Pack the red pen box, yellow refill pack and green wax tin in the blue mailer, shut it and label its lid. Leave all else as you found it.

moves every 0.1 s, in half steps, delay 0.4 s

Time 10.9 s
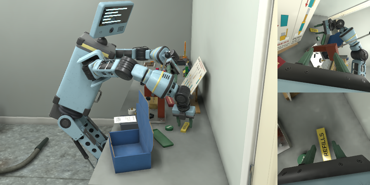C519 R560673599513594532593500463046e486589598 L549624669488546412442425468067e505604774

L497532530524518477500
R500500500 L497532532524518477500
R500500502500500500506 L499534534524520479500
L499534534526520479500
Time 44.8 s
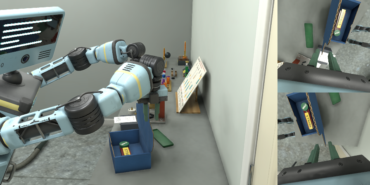C519 R513616499499600507598500521030e462584443 L498616567501600493402500479030e427574599

R500546502 L502544500
R500550504 L502548500500498500500e499510510
R500546504 L500544500e499510510
R500536504 L500532500
R500520502 L500518500
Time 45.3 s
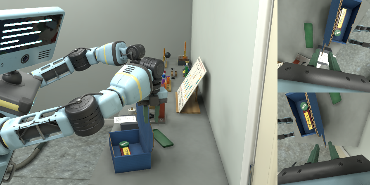C519 R513620500499600507598500521030e462587441 L498620567501600493402500479030e428577600

hold
hold
R500500500500498500494 L500500500500500500494
R500500500
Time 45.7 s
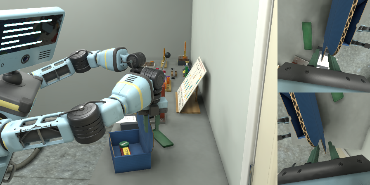C519 R513629501499600507598500521030e463591440 L499629567501600493402500479030e428579602

R500500500500500500494 L500500500500500500494
R500500500500500500494 L500500500500500500494
hold
R500500500500500500494 L500500500500500500494
hold
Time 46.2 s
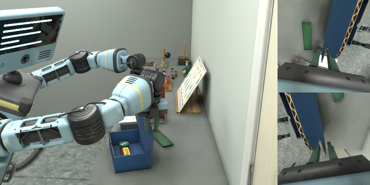C519 R513630501499600507598500522023e463591440 L499629567501600493402500479023e428579602

R500500500500500500496 L500500500500500500496
hold
R500500500500500500497 L500500500500500500497
hold
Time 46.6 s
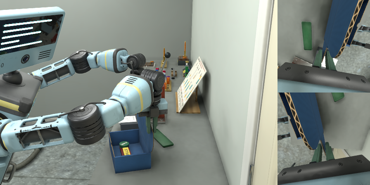C519 R513630500499600507598500521012e463591440 L499629567501600493402500479012e428579602

hold
R498500500500502500500
R498500500500508500497 L498500500500492500500
R496500500500516500500 L496500498500484500500
